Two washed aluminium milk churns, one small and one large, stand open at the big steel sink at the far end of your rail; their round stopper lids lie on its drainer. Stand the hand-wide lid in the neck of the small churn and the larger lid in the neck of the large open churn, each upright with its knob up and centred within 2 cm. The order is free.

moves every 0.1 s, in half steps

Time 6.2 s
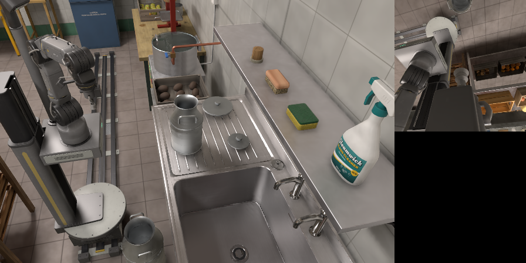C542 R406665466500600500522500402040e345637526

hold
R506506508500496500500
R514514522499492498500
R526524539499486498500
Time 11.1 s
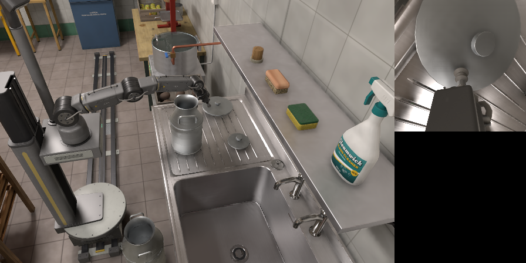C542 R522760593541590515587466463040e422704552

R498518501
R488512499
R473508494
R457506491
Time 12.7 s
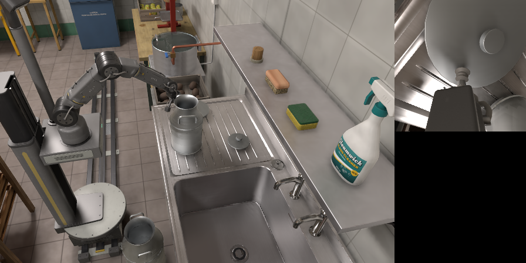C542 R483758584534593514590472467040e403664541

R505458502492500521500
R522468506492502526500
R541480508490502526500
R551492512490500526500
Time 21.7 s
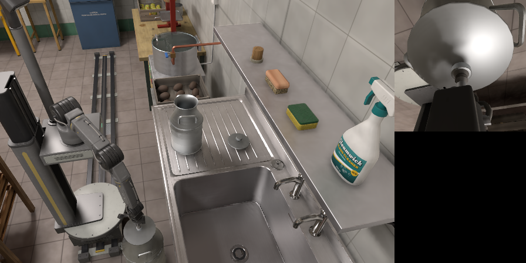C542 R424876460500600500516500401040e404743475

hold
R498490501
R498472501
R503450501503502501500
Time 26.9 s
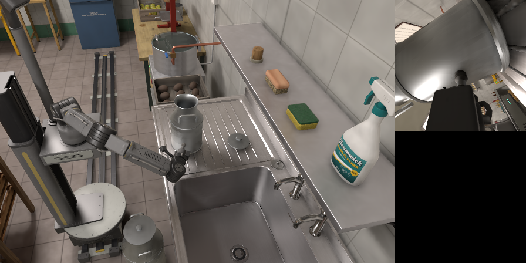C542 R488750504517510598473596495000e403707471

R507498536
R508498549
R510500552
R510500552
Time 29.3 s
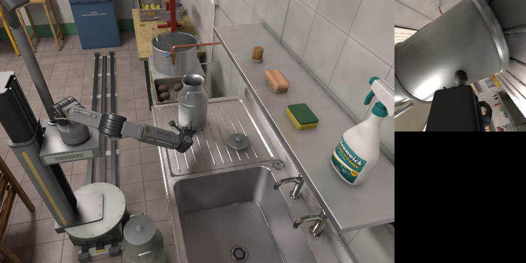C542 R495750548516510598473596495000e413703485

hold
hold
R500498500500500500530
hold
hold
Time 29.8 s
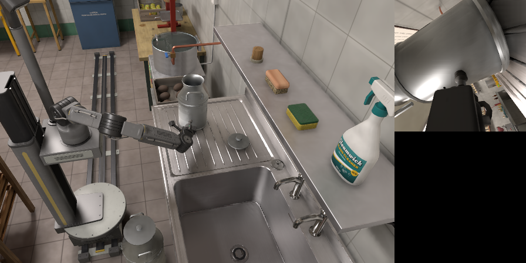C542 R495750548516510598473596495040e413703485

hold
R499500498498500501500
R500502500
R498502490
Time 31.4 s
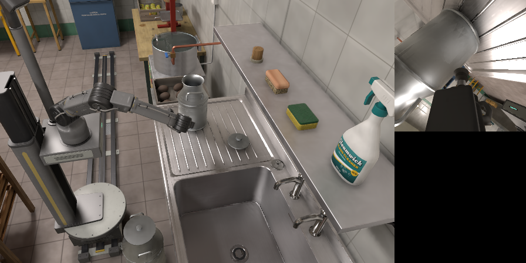C542 R493739532512567573463572441040e405675496

R498480486466500506500
R498480486466500506500
R498482486466500506500
R495482485466500506500
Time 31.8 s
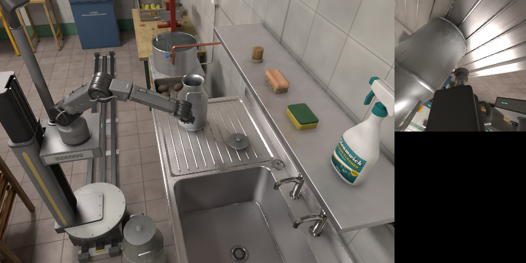C542 R492734528509584553461552424040e404668504

R495482485466500506500
R498482486466498506500
R498482486466498506500
R499482487468500506500
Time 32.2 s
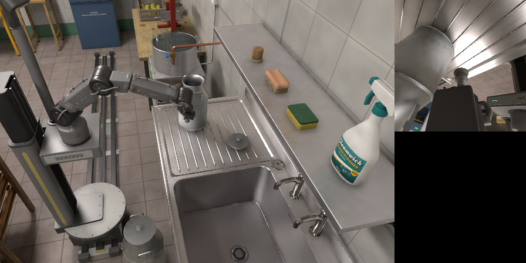C542 R491730525505595530460529413040e404665512

R498484490471500504500
R498488490477500503500
R499492492484500503500
R500496496490500502500
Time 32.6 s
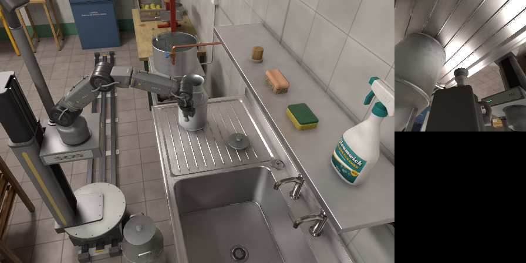C542 R491728523503599514459514410040e404664517

hold
hold
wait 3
R501502502
hold
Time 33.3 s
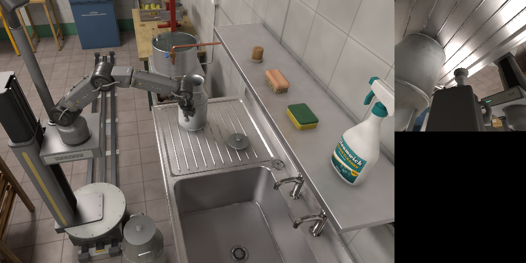C542 R491728523502599514459513410040e404664518

hold
hold
R514504496498494496500
R529508491499488492500
R544512487498482490500
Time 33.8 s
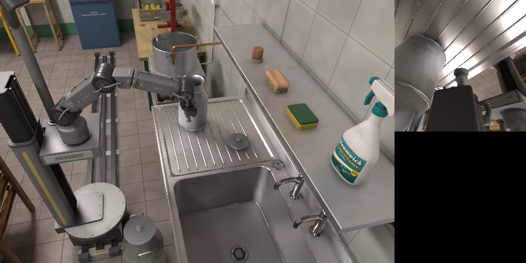C542 R494729522504599513463514408040e406666517

R554514485495478489500
R564516482494474485500
R571518482493470484500
R574518480491468484500
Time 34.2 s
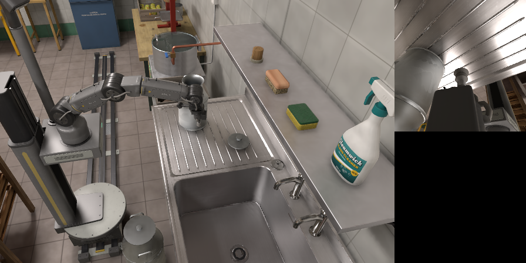C542 R508732518512599511484513402040e415679517

R573520481490468483500
R555520482490470483500
R540516482488470483500
R532514484486470484500
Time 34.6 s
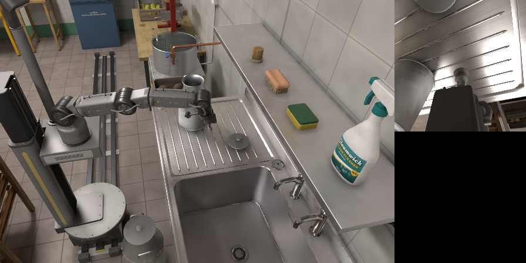C542 R521736515522597507509505401040e423698518

R528518485486470484500
R524518485486470484500
R524516485485470487500
R525516487485470487500
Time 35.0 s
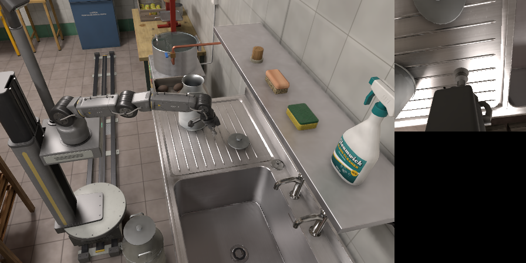C542 R526740511532595503532492406040e424702518

R524518489484470488500
R522514490484470488500
R524516494484472488500
R524516494484472488500
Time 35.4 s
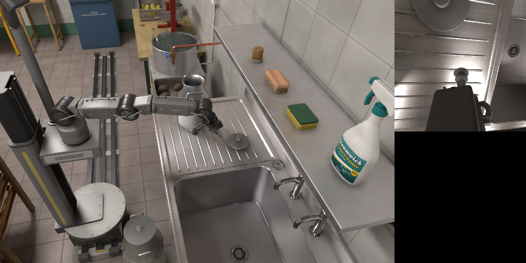C542 R532744509540591500551477417040e425705518

R522514495482470488500
R521514497482472488500
R521512502480472489500
R521510502480472489500
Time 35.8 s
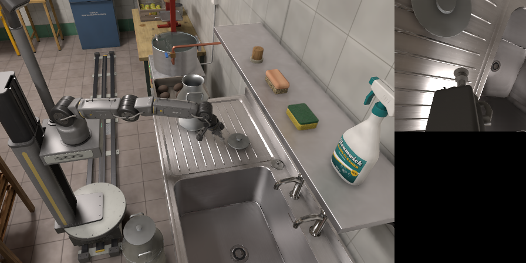C542 R536747509549587497566461435040e425707518

R522512506480472489500
R519512509480472489500
R518510512480472489500
R520508515480472489500
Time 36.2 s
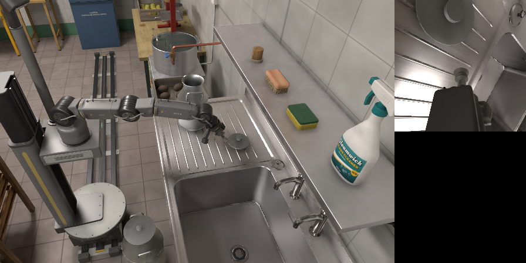C542 R541749511557582495574447458040e426708519

R522508519480472489500
R519506524480472489500
R519506529480472489500
R521506532480474489500
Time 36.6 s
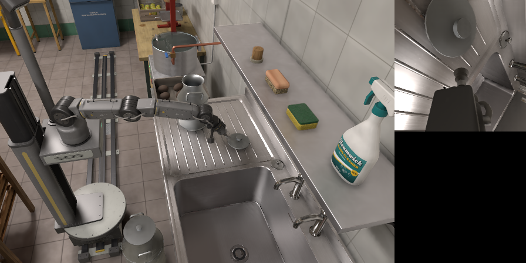C542 R545751516564577496575436484040e426710521

R519510533479474487500
R508512534478474486500
R499512531480476485500
R502518525484482483500
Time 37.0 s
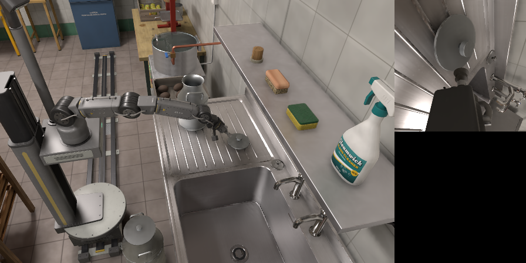C542 R547754523572569498569428509040e425704522

R513524518489488481500
R524522509495494485500
R527518501499498487500
R519512498
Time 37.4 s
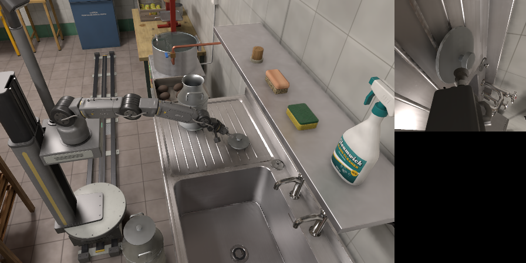C542 R551758526580560499559421516040e426710524

hold
hold
hold
R500510500498500496500
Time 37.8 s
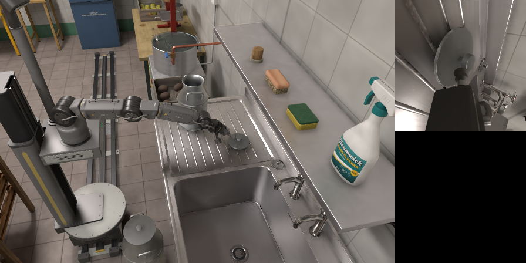C542 R552759526581559499558420516040e427712524

R498520501499500494500
R499522503500500496500
R500516500
R496512500501500502500
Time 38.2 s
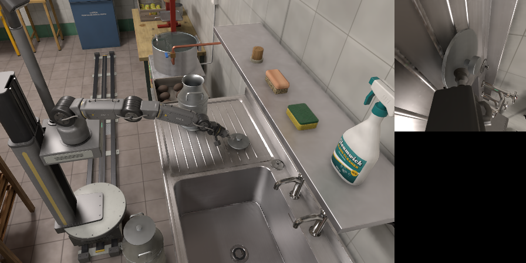C542 R552762526583556499555418517040e427713524

R490510498501500506500
R483508497499500513500
R476506495500500520500
R466506493501502526500
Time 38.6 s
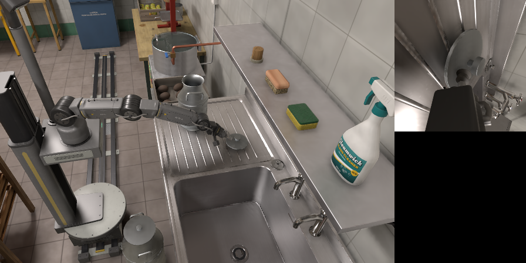C542 R549763525577563499562424517040e426709523

R457508491501502528500
R441506489502502523500
R424504486500502520500
R415504485499502513500
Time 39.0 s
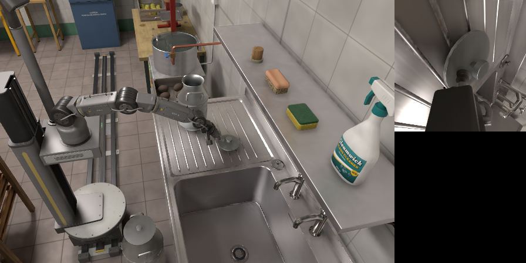C542 R536764523565576498575436515040e422694520

R415504485501502506500
R416504483500504504500
R417504484500504504500
R424504488
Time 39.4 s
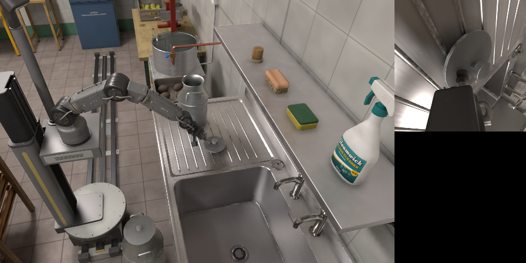C542 R518764519563578496577438513040e414677520

R436504489502502504500
R452502491501502506500
R469496494501502506500
R484486498500502511500
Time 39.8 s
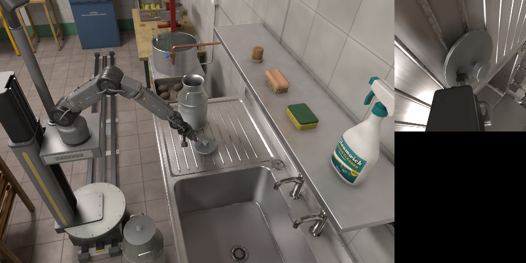C542 R507764517560580496579440512040e409669520

R494476501501500517500
R498466501503500521500
R497464499502500525500e497502469
R503470501501500528500
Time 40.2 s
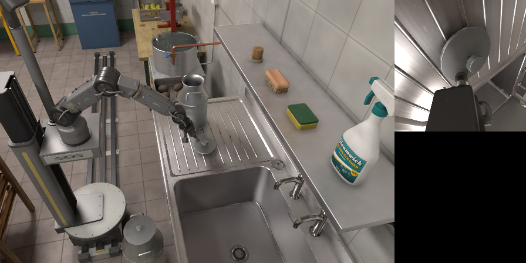C542 R505757517547588497588454511040e407668514

R512478501501500528500
R521488504502498530500
R528494505503498531500
R527498506502500530500
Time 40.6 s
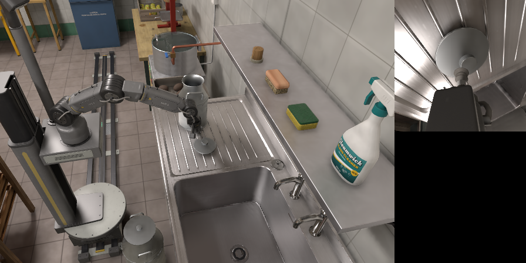C542 R510754518526597498596474512040e414678513

R522498506502500523500
R518498501501500517500
R512500501501500513500
R505500502501500508500
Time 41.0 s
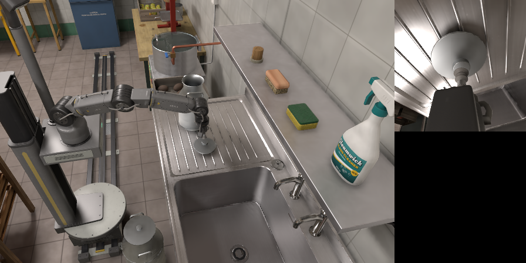C542 R514753519511599499599489511040e421692517

hold
hold
R501510493499500498460
R502522486499502498500
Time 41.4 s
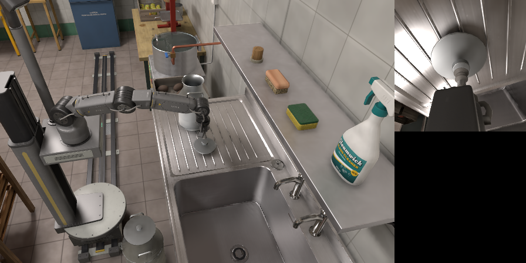C542 R514754518511599499599490512040e422694517

R503522488
R502516495
R500514500
R500514500
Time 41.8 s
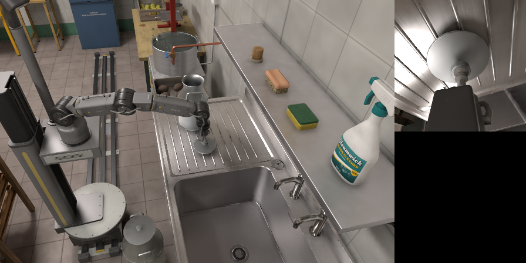C542 R514758517511599499599489511000e423696516

hold
hold
hold
R500498500e500494500
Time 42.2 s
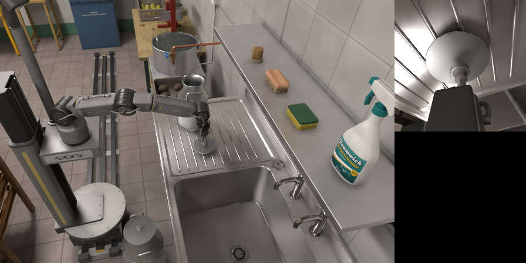C542 R514758517510599499599490511000e423696516

R500480500e500478500
R500460500500500500500e500464500
R498448501e500456500
R500456500e500458500
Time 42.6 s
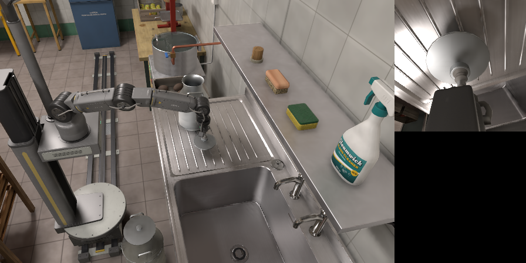C542 R514750517510599499599490511000e423689516

R500460500e500460500
R501462502e500462500
R500464500e500462500
R500476500e502466499
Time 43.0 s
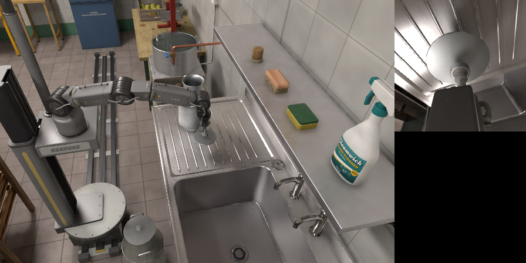C542 R514742517510599499599490511000e423681517

R500490500
hold
hold
hold
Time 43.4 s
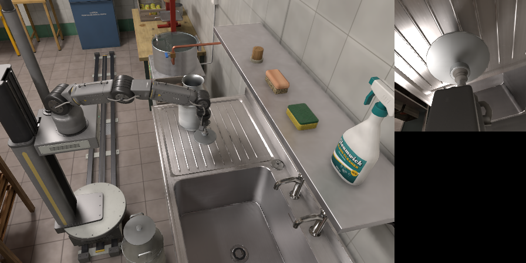C542 R514741517510599499599490511000e423679516

hold
R502480499
R502458499
R503438501
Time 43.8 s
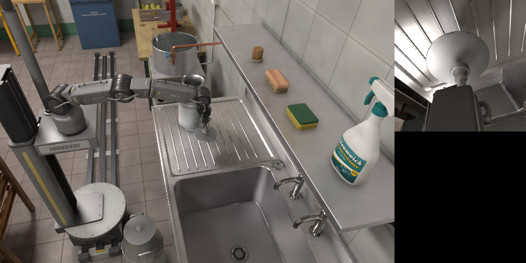C542 R514735517510599499599490511000e423678517

R503424501
R502412499
R497402499
R489398500
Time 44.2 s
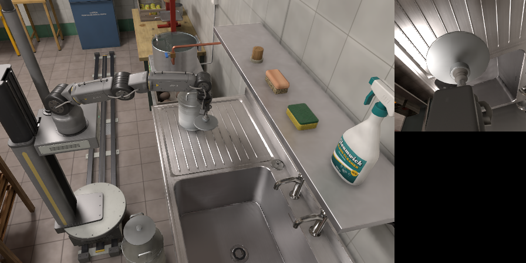C542 R514715517510599499599490511000e423677519

R480400504
R473402508
R470404516500498500500
R469408529500494500500
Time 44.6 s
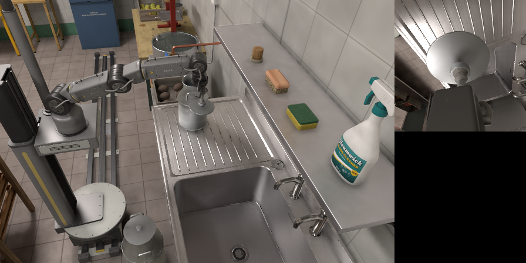C542 R508693519511599500599490512000e419668521

R468414542500492500500
R473430562500490500500
R478446580500486500500
R484470592500484500500
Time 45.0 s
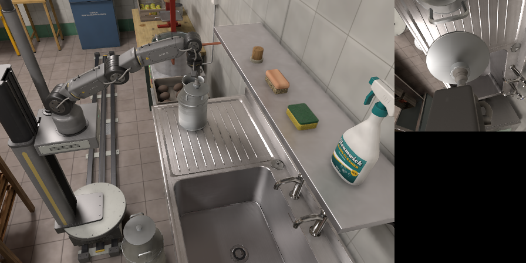C542 R503679535511599500597490521000e416661528

R491490598500482500500
R494504601500482500500
R497516597500482500500
R492516585500484500500
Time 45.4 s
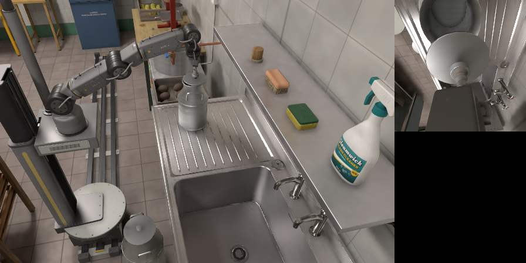C542 R501681556510599501593490534000e415661537

R487514569500488500500
R486512552502490499500
R488508536502492499500
R492502517
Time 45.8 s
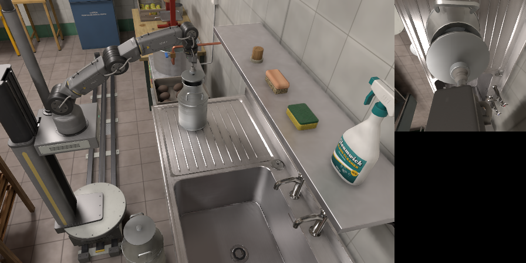C542 R498683567510599503591490541000e412657540

hold
hold
hold
hold
hold
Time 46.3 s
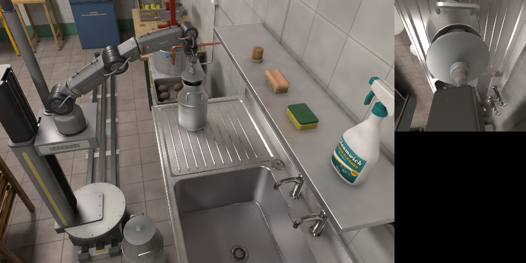C542 R498683567510599503591490540000e412656540

R502510504498500501500
R501522506499500503500
R500524504
R500522500
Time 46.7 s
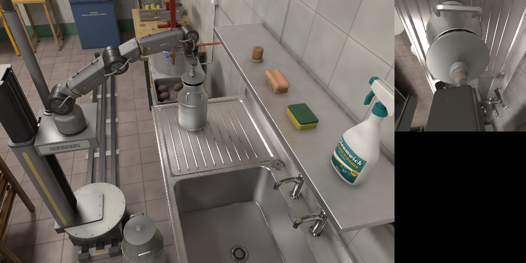C542 R498687567509600502591491541000e412657540

R500516500
R501512502
R500510500
R499510498
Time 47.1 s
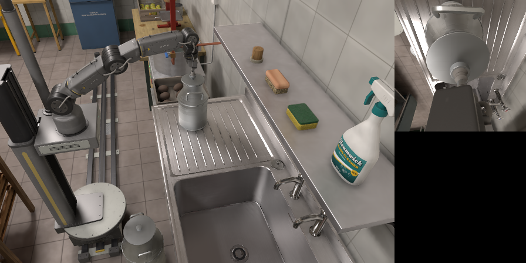C542 R498690568509600502591491540000e412656539

hold
hold
hold
R502504499498498501530
hold
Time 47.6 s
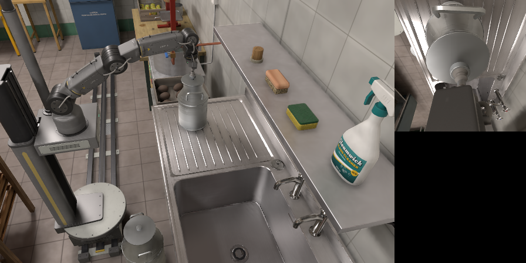C542 R498690567509600502591491541000e412656539

R501504502500500500500
hold
hold
hold
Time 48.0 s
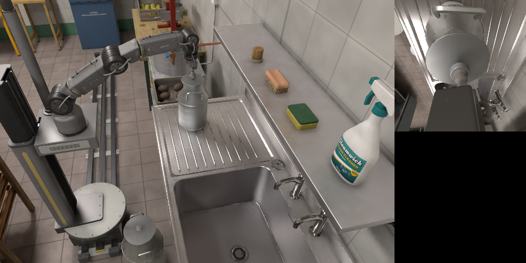C542 R498691568509600502591491541040e412656539

R499494498500502500500
R495480493503506501500
R486476489507512501500
R477484482509518500500
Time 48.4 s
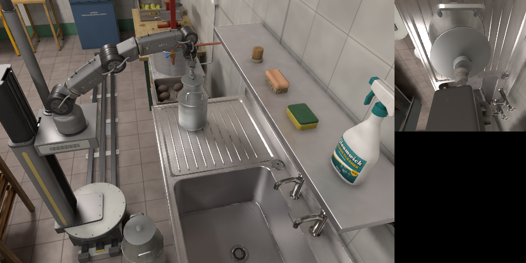C542 R496687566508600505593491534040e411653538

R469492474512526501500
R463498471516530502500
R461502471517532503500
R461504471517532503500e456460460
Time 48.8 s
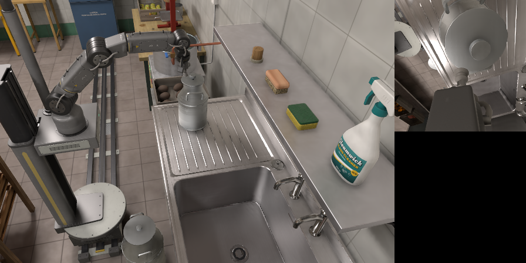C542 R488687559509599514599490511040e401642529

R463504471517532503500e457464462
R462504469516532506500e457466473
R463504471517530508500
R468508473517530508500
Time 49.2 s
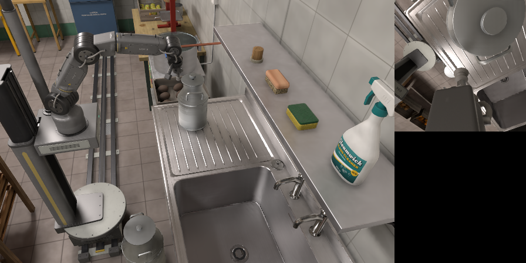C542 R480688553509596525599494485040e391634522

R471510474517532508500
R475512474517530510500
R481514476517530510500
R484518479516530511500
